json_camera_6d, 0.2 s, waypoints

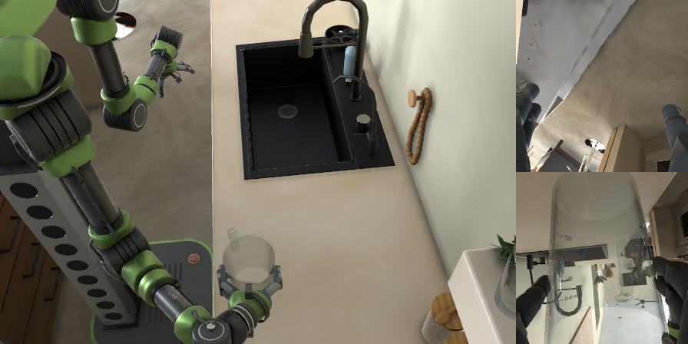R -18 232 1122, -1 -41 91, -100 7 2, 105, tips 0 -61 145, 12 59 147, -12 63 147. L -312 -342 1842, 17 25 95, -75 66 -4, 126, tips 0 75 145, 12 -74 147, -12 -74 147. Camera 1979, -7 -64 -77
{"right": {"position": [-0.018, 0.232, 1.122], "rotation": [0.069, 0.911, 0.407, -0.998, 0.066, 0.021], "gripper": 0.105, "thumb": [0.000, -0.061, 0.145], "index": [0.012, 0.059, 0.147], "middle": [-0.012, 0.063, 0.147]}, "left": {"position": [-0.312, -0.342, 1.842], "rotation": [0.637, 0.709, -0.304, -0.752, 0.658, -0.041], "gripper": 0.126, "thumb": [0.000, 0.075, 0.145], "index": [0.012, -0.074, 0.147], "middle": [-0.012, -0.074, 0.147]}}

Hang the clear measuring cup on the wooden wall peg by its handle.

{"right": {"position": [-0.011, 0.193, 1.107], "rotation": [0.075, 0.839, 0.540, -0.990, 0.128, -0.062], "gripper": 0.090, "thumb": [0.000, -0.043, 0.147], "index": [0.012, 0.044, 0.148], "middle": [-0.012, 0.046, 0.149]}, "left": {"position": [-0.312, -0.342, 1.842], "rotation": [0.637, 0.708, -0.305, -0.752, 0.658, -0.041], "gripper": 0.126, "thumb": [0.000, 0.075, 0.145], "index": [0.012, -0.074, 0.147], "middle": [-0.012, -0.074, 0.147]}}
